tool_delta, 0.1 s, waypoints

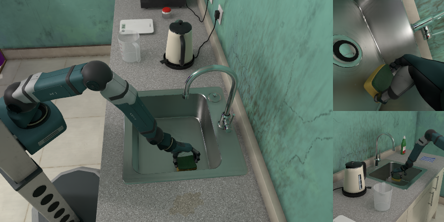R 99 1060 591, 18 93 -31, 95 -8 30, 78, tips 15 -1 124, 21 91 125, 4 92 125. Camera 1861, 1 76 65, 100 -1 0

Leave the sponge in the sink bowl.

R513498530500500500485t500504500i500497500m500500500
